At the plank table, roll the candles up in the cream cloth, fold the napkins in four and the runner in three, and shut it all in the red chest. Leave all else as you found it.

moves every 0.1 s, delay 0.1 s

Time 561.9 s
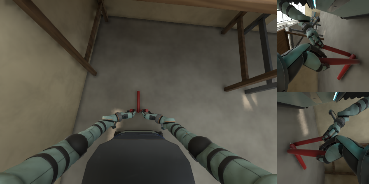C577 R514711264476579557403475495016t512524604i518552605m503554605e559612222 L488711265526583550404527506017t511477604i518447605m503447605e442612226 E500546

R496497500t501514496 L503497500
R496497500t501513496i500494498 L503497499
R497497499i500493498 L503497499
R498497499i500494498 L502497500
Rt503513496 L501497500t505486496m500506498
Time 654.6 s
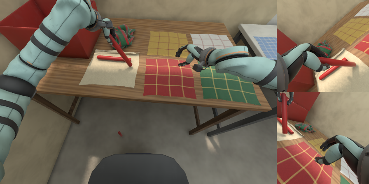C559 R547588346465590528485466593031t513517604i517562605m504562605e624554266 L473574363516598508488510401017t511478604i519448605m504448605e411566294 E500546

hold
hold
R499499499
Lt504485496
hold
R499498499
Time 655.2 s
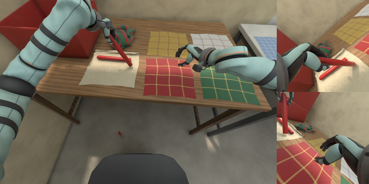C559 R547588347465590528485466593031t513517604i517562605m504562605e624554266 L473574363516598508488510401017t512478604i519448605m504448605e411566294 E500546

hold
hold
L500500499500500498500
L501503500500500497500
L501503500500500497500
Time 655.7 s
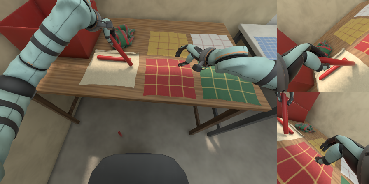C559 R547588347465590528485466593031t513517604i517562605m504562605e624554266 L473574363518598508488510401017t513478605i519448605m504449605e411567294 E500546

L500503500500500498500
L500503499
L498503499500500498500
L491505499500500493500
L484507500499500489500
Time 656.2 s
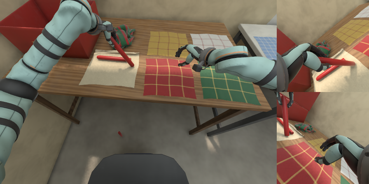C559 R547588347465590528485466593031t513517604i517562605m504562605e624554266 L473577364523597507488510401017t513478605i519448605m504449605e409571292 E500546

L482508500499500487500
L482509500499500486500
L483511500499500486500
L484511500499500487500
L485512500499500487500
